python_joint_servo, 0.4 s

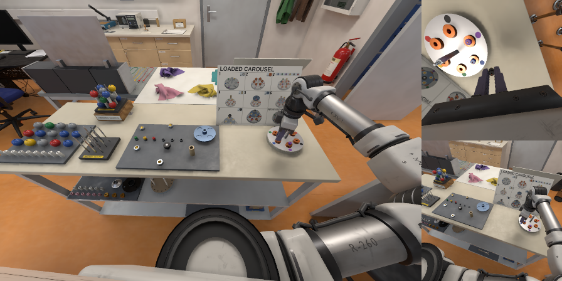R joints 81 102 -86 100 -77 91 -52, 679 -252 103, 0 1 -100, -95 31 0, 13. Torso joints 615. Base. Camera 248 6 544, 66 5 -75, 8 -100 0
arm.servo_j([1.416, 1.775, -1.507, 1.751, -1.352, 1.593, -0.910])
arm.gripper.move(0.013)
torso.move(0.615)
base.move(0.000, 0.000, 0.000)

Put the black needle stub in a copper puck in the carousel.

arm.servo_j([1.344, 1.747, -1.553, 1.409, -1.399, 1.615, -1.184])
arm.gripper.move(0.000)
